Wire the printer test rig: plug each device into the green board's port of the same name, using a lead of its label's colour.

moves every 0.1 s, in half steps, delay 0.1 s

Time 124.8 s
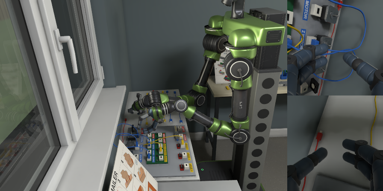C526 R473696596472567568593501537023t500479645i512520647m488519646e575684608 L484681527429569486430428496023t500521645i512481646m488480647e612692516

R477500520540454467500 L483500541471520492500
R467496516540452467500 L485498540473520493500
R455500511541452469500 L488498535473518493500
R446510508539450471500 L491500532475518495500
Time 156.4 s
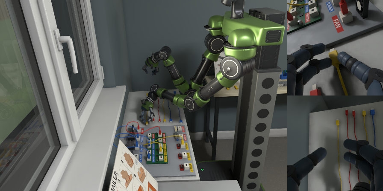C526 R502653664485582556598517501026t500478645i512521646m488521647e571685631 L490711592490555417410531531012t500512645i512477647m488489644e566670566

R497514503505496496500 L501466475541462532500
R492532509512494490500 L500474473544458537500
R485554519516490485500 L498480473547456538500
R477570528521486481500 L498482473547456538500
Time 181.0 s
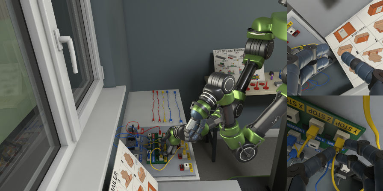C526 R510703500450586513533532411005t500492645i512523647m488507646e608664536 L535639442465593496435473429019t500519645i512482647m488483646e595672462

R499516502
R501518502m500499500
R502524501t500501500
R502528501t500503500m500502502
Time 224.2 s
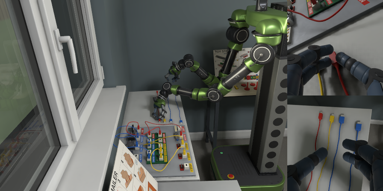C526 R541678681477583551597514521023t500480646i512520647m488519647e636690669 L511714602488550414416541535007t500512644i512488645m488487646e605671596

Lt500505502
Lt500506502m500499500
Lt500507502m500501500
hold
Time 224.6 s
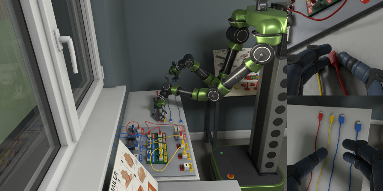C526 R541678681477583551597514521023t500480646i512520647m488519647e636690669 L511715601488550414416541535011t500513645i512486647m488485647e605671596

Lt500501501i500491500m500511497
Lt500498501m500520491
Lt500481493m500520490
Lt500482493m500520490
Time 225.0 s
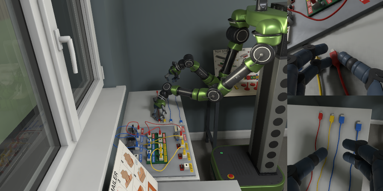C526 R541678681477583551597514521023t500480646i512520647m488519647e636690669 L511715602488550414416541535011t500512645i512478647m488491645e605671596

Lm500519490
hold
Lm500521489
hold
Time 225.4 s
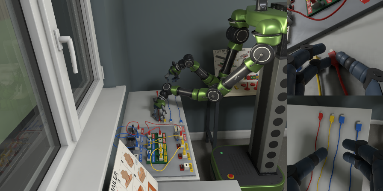C526 R541678681477583551597514521023t500480646i512520647m488519647e636690669 L511715601488550414416541535010t500510645i512477647m488489645e605671596

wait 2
Lt500491496
Lt500481490
Lm500520490
hold
Lt500483491m500522489
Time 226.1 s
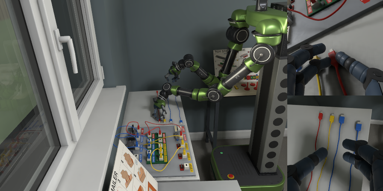C526 R541678681477583551597513521023t500480646i512520647m488519647e636690669 L511715601488550414416541535008t500507643i512477647m488487646e605671596

Lt500485492m500524488
Lt500485493
hold
hold
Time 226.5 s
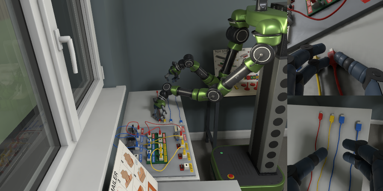C526 R541678681477583551597514521023t500480646i512520647m488519647e636690669 L511715601488550414416541535008t500507644i512477647m488487646e605671596

R498502499503498497500 L503482495507496504500
R489508499507498496500 L503466489514490511500
R481514499510496493500 L502454480527480519500
R471522500514494490500 L503456474537472525500
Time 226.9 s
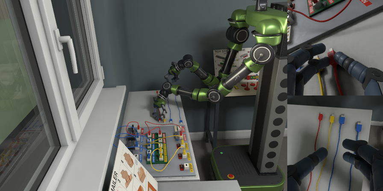C526 R539680681479582553597511523023t500480646i512520647m488519647e635689669 L511711600490555417413535534008t500507644i512477647m488487646e606673594

R461532503517492487500 L503462470545466530500
R452540506520490484500 L505466467550462533500
R447548510522488483500 L506470471551460537500
R444548508523486480500 L507470473551458537500
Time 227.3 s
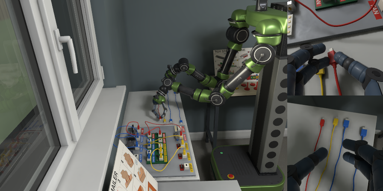C526 R532686682483578560596499528023t500480646i512520647m488519647e630688668 L512706596493574433403511521008t500507644i512477647m488487646e608676589

R445544506525488480500 L508472477551458537500
R446538502527488479500 L506470479549458538500
R449530498528490481500 L506470484549456538500
R452526493530490481500 L505468488547456538500
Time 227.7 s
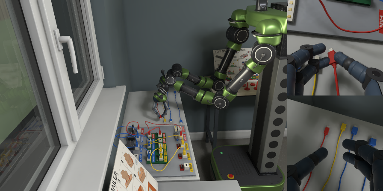C526 R522693683488569572593482533023t500480646i512520647m488519647e624685666 L513702593488590457402484493008t500507644i512477647m488487646e611679584

R455522490530490481500 L506468492545454539500
R457522490530490481500 L508468498543454539500
R461526487528490483500 L507472504541452540500
R465534488526490484500 L507476510541450540500
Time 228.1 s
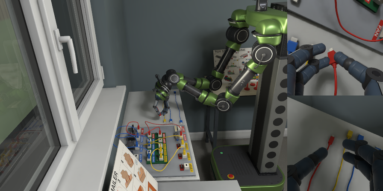C526 R516696682491558581589468533023t500480646i512520647m488519647e617682663 L513697593478594474411470466008t500507644i512477647m488487646e615682581

R476542488521492487500 L507480515539448539500
R483546493514494492500 L507482517539448539500
R493546496 L508482519536450537500
R497542497 L508484519536452537500
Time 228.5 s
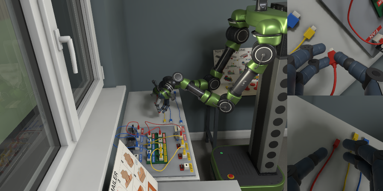C526 R512704680491550586585459533023t500480646i512520647m488519647e614680661 L514694595463592487433464436008t500507644i512477647m488487646e618683581

R502536499 L507486515531458533500
R502530499 L505488511525466528500
R502520499 L504490505516478518500
hold
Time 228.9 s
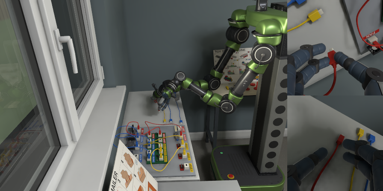C526 R512709680491550586585459533023t500480646i512520647m488519647e615681661 L514692598450586492454466418008t500507644i512477647m488487646e621684581

L502498501
hold
hold
hold
hold
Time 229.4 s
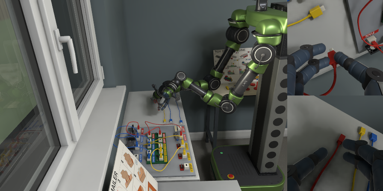C526 R512709680491550586585459533023t500480646i512520647m488519647e615681661 L514692598450586492456466417008t500507644i512477647m488487646e621684581

hold
R502498501
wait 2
R502500514502502499500t500502499i500498499m500498499
R504502528502504499500t500508497i500493498m500494498
R505506544500508500500t500503499i500497499m500497499
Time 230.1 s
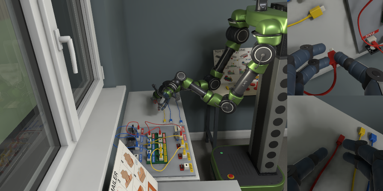C526 R512710682492550586585459532019t500482645i512518646m488518646e615681662 L514692598450586492456466417008t500507644i512477647m488487646e621684581

R508508554500510500500t500508497i500493498m500493498
R508512556500510500500t500497502i500502501m500502501
R507514550500508500500
R505516536
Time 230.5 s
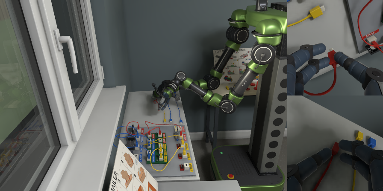C526 R513712691496550587587459527015t500484645i512516646m488516646e615681665 L514692598450586492456466417008t500507644i512477647m488487646e621684581

R502518522
R503516511501502502500
R502512508
hold
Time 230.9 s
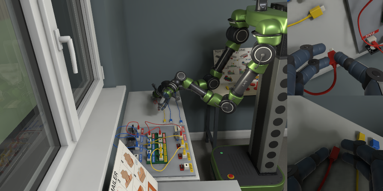C526 R513714694497550587588459526017t500483645i512517646m488517646e615681666 L514692598450586492456466417008t500507644i512477647m488487646e621684581

R502506501
Rt500498500
hold
Rt500497501
hold
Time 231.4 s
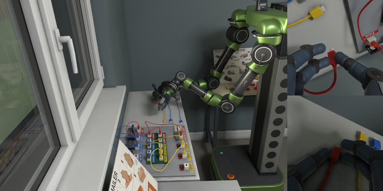C526 R513714694497550587588460526017t500483645i512517646m488517646e615681666 L514692598450586492456466417008t500507644i512477647m488487646e621684581

Rt500498501i500505500m500482493
Rt500507501m500480491
Rt500518496i500505500m500480491
Rm500482489
hold
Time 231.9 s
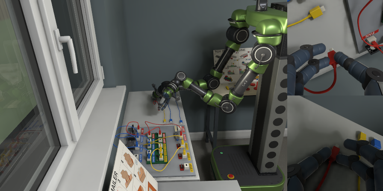C526 R513715694497550587588460526011t500488646i512522646m488509643e615681666 L514692598450586492456466417008t500507644i512477647m488487646e621684581

Rt500512495m500479488
hold
hold
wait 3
Rt500519491
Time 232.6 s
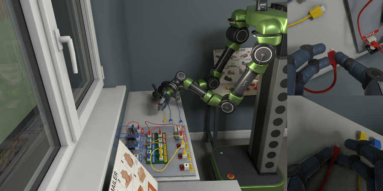C526 R513715694497550587588459526011t500488646i512523646m488509643e615681666 L514692598450586492456466417008t500507644i512477647m488487646e621684581

Rt500522489
hold
Rt500520490
Rm500476487
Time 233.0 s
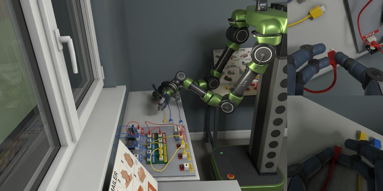C526 R513715694497550587588459526009t500490645i512523646m488511643e615681666 L514692598450586492456466417008t500507644i512477647m488487646e621684581

Rt500518491
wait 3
R505480490497504503500 L501496498
R508462479491510511500 L500492494
R512448455482518522500 L498480480502502501500
R516448435474528531500 L497464463502504501500
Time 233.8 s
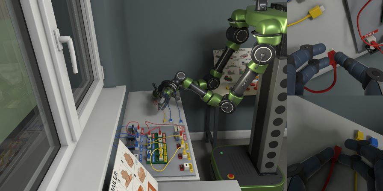C526 R514711691499553585591465524009t500490645i512523646m488511643e615681665 L514691597450586492455466417008t500507644i512477647m488487646e620684581

R520454415467534537500 L500452437504506501500
R521460404462538541500 L500446416505508503500
R521466398461540543500 L502452395505508503500
R521468396459540544500 L501464385505508503500
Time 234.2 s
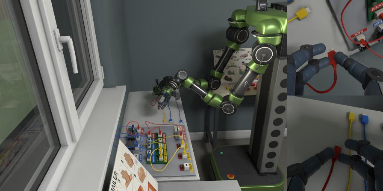C526 R517705676501569572599489509009t500490645i512523646m488511643e616681661 L513684585449586497452468418008t500507644i512477647m488487646e620685576

R520468394459540546500 L497478378506508500500
R520466392459540546500 L494488375506506498500
R522462391459540546500 L491496373506506498500
R521456389461540545500 L492500375506504498500
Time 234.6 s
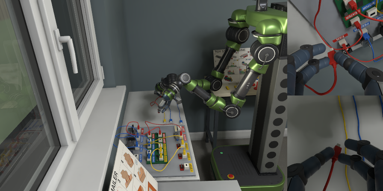C526 R520699656494585552597517483009t500490645i512523646m488511643e617681656 L512681563449586502448472419008t500507644i512477647m488487646e621686568

R524452391461540545500 L492508377506504498500
R527450394463542544500 L495518378506504498500
R528450400461542545500 L496538390506504500500
R530452405461542543500 L499560406506504500500
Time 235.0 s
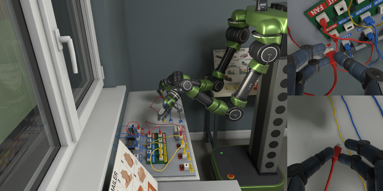C526 R524692640483591538586533460009t500490645i512523646m488511643e618680651 L511684545450587506446475419008t500507644i512477647m488487646e621686561

R529456414461542543500 L502574437505504503500
R527460423461542543500 L503578461
R526466434460542541500 L504570484502502501500
R523470443461540539500 L503558497
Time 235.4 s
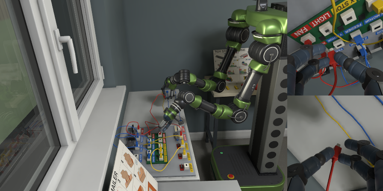C526 R528685626467592523564539434009t500490645i512523646m488511643e620680646 L511696537450586509445477420008t500507644i512477647m488487646e626688559

R518476455467534535500 L502548501
R512480465473528529500 L503538503
R508488479480518518500 L503524503
hold
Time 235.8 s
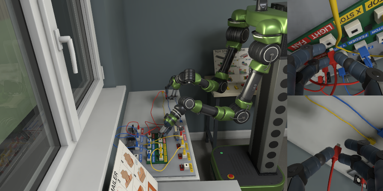C526 R530682619454588514543536417009t500490645i512523646m488511643e622680644 L511704537450586510445477420008t500507644i512477647m488487646e629689559

hold
R502498501500500500500
hold
L502498501
hold
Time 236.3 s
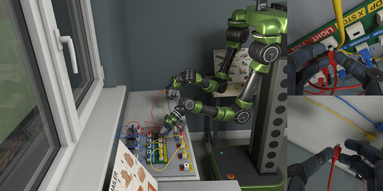C526 R530682619454588514543535417009t500490645i512523646m488511643e622680644 L511704537450586510445477420008t500507644i512477647m488487646e629689559

hold
L501498504
R503500503
hold
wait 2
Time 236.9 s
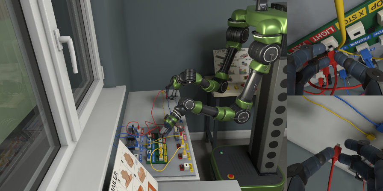C526 R530682619454588514543535417009t500490645i512523646m488511643e622680644 L511704537450586510445477420008t500507644i512477647m488487646e629689559

L502500501503500503500
L505502503504500505500
L505504503
L504504501
L502508501
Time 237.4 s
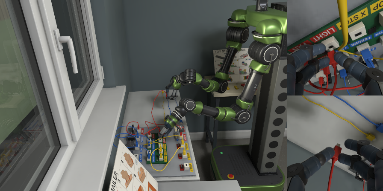C526 R530682619454588514543535417009t500490645i512523646m488511643e622680644 L511705537448585511445477419008t500507644i512477647m488487646e630689559

L502510501
L502514501
L502516501
L502520501
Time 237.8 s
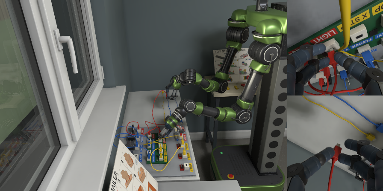C526 R530682619454588514543535417009t500490645i512523646m488511643e622680644 L511706537448585511445477419008t500507644i512477647m488487646e631689559

L504522499
L502528499
L502528499
L502528501501500498500
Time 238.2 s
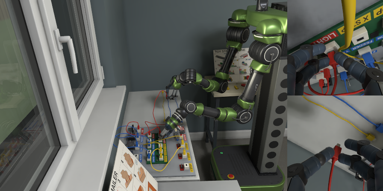C526 R530682619454588514543535417009t500490645i512523646m488511643e622680644 L512708537447584512445477419008t500507643i512477647m488487646e632690559

L502520501
L502512501
L502506501
L502504501
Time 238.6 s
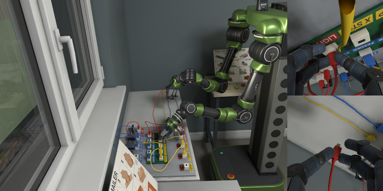C526 R530682619454588514543535417009t500490645i512523646m488511643e622680644 L511708537447584512446478419008t500507643i512477647m488487646e632690559

hold
hold
hold
L502502501t500513502i500507500m500496501
L502496501t500515502m500495501
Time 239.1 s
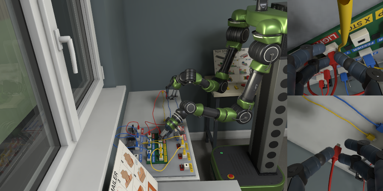C526 R530682619454588514543535417009t500490645i512523646m488511643e622680644 L511708537448584512445478419008t500507644i512477647m488487646e632690559

L506486500498498499500t500516502i500506500m500495501
R502498499 L513470496t500507501m500496501
R505498490498500501500 L525450493496498499500t500499500m500499500
R507500475496500501500 L536432487494496500500t500496500m500501500
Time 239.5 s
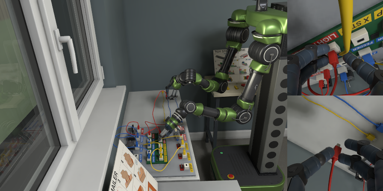C526 R530682619454588514543535417009t500490645i512523646m488511643e622680644 L512706537448585511446478419022t500522646i512484647m488482647e632690559

R515508445494500500500 L549404483494494500500
R521518418489500499500 L559386474493492498500
R530524393485500500500 L560386449497484497500
R536524376486500502500 L554402417501476496500
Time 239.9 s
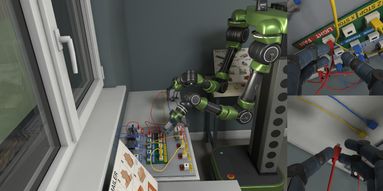C526 R532684609454588510543532416009t500490645i512523646m488511643e623678639 L520691533448585506449475418018t500518646i512484647m488483647e632690559

R537512366489500503500 L542436381507466496500
R540498361492498507500 L528468358509460495500
R542492360495498510500 L522490345511458495500
R543502366497498511500 L522496343512460492500
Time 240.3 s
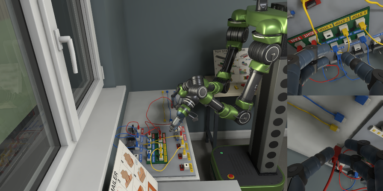C526 R538686587452588505542528414009t500490645i512523646m488511643e624673629 L526681514450586500464479409017t500518646i512484647m488483647e626687552

R538534390498498509500 L525496355509466489500
R531564422498498507500 L526496371505472488500
R520580456 L521496404500480487500
R513576481 L518498434497486490500
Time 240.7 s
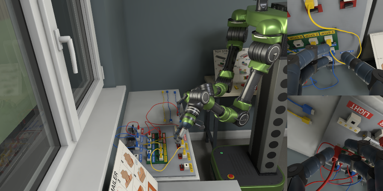C526 R544693569447585504541530414009t500490645i512523646m488511643e626670622 L530681488456590495482486403017t500518646i512484647m488483647e619683543

R507564496 L511496466
R504550501 L506498486
R502530501
R502514501 L502498499
